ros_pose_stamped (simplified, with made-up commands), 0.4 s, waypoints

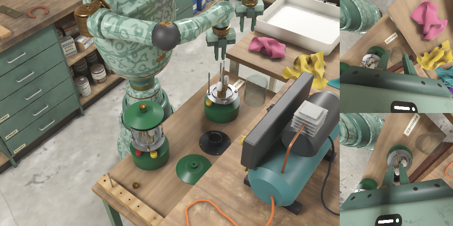R 384 106 275, 0 0 -100, 71 71 0, 15. L 390 304 307, 1 0 -100, 76 65 0, 35. Base. Camera 1049 -919 1209, -48 50 -72, 77 64 -6
right_pose: {position: {x: 0.3836, y: 0.1065, z: 0.2753}, orientation: {x: -0.384, y: -0.924, z: -0.001, w: 0.002}}
right_gripper: {position: 0.0155}
left_pose: {position: {x: 0.3897, y: 0.3036, z: 0.3074}, orientation: {x: 0.420, y: 0.908, z: 0.000, w: 0.003}}
left_gripper: {position: 0.0353}
base: {forward: 0.0000, left: 0.0000, turn_left: 0.000}

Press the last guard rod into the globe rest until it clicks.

right_pose: {position: {x: 0.3720, y: -0.0476, z: 0.3363}, orientation: {x: -0.375, y: -0.927, z: -0.001, w: 0.002}}
right_gripper: {position: 0.0185}
left_pose: {position: {x: 0.3897, y: 0.3030, z: 0.3075}, orientation: {x: 0.420, y: 0.908, z: 0.001, w: 0.003}}
base: {forward: 0.0001, left: -0.0001, turn_left: 0.000}
